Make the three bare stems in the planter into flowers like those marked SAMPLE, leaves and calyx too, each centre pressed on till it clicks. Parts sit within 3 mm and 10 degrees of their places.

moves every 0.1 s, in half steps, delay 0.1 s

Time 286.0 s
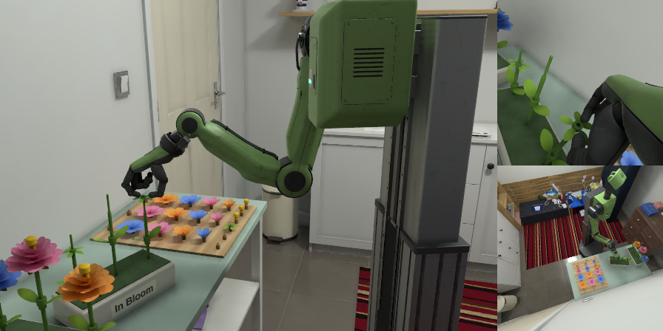C517 R434602505493599488400493502009t518530606i518564607m506543568r490542561e529591516

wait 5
R504502498
hold
hold
hold
R502508498
R502516498502498500500
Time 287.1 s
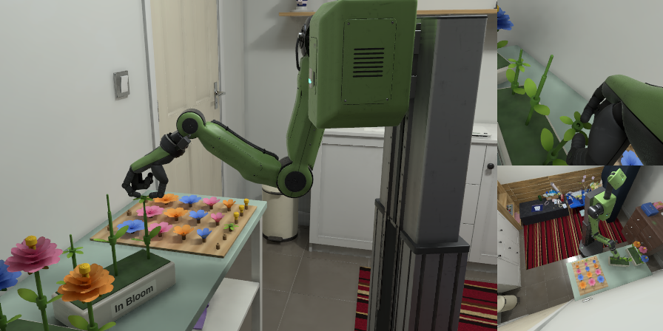C517 R434603505493599488400493502009t518530606i518564607m506543568r490542561e530592516

R504524498
R504526500502498500500
R504528500502498500500
R502526500504496501500
R502524498
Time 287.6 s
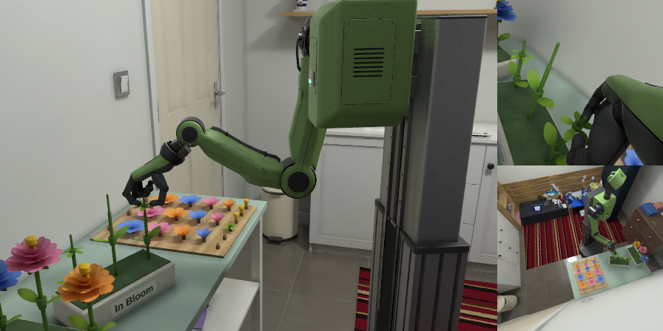C517 R434609505493599490400493500009t518530606i518564607m506543568r490542561e532592516

R504520498502498500500i500498499
R504512500t500499500i500501500m500500501r500499501
Rt499493501i499507500m500500504r500499504
Rt498490501i499511500m500500506r500499505
Rt499490501i499511500
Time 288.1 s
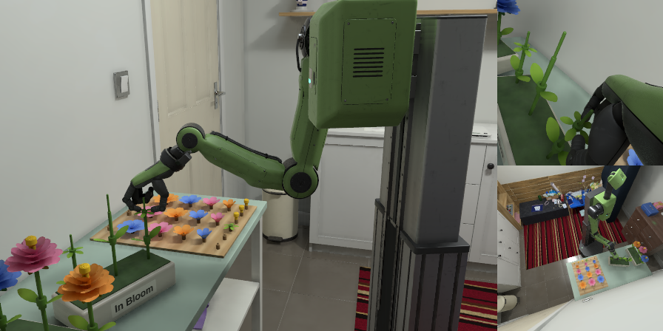C517 R434612505493599491400493498018t517524607i517570608m506543572r490540564e533592516

Ri499506500
Rt500498500
hold
R502500498t500500499
R502494498
R504486498
R504478500
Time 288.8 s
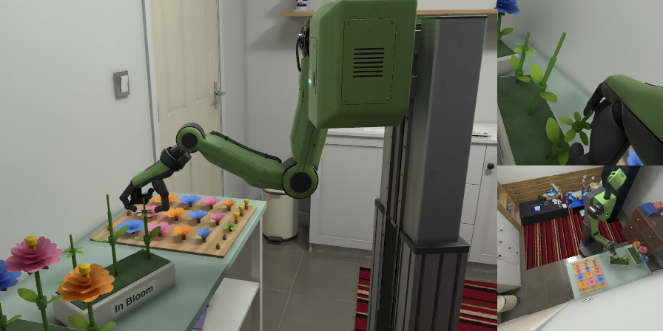C517 R434611505494599491400493498026t516518606i516576608m506543574r490540566e532592516

R502476500
R502472500
R502470498500498500500
R504460498
R504452498
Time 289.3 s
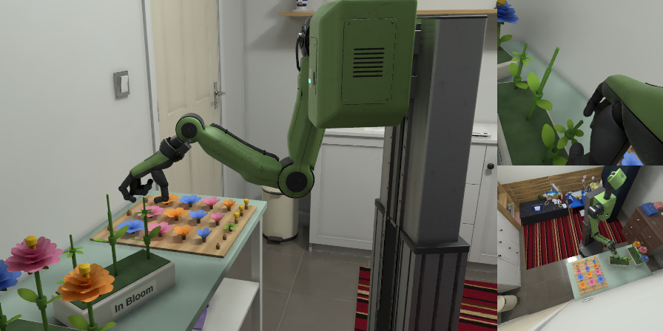C517 R434604505493599491400493498026t516518606i516576608m506543574r490540566e529591515

R502442500
R502442500
R502446498500498500500
R504456498
R504466498
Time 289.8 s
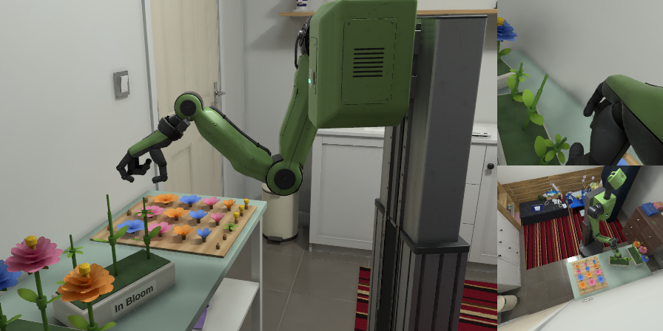C517 R434590505493599491400493497026t516518606i516576608m506543574r490540566e521589515

R504476500
hold
hold
R504500498
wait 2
B500500504
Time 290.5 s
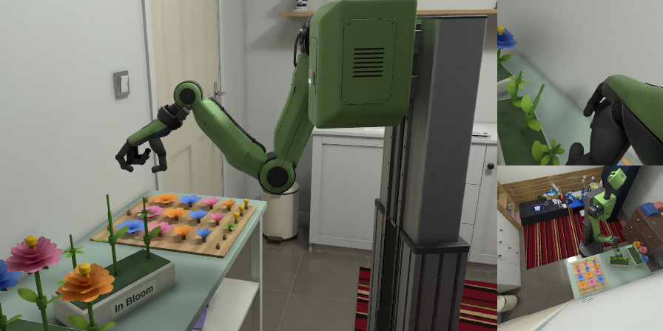C517 R434586505494599491400493497026t516518606i516576608m506543574r490540566e519588515

B500500511
B500500521
B500500530
R501502496 B500500538
B500500546
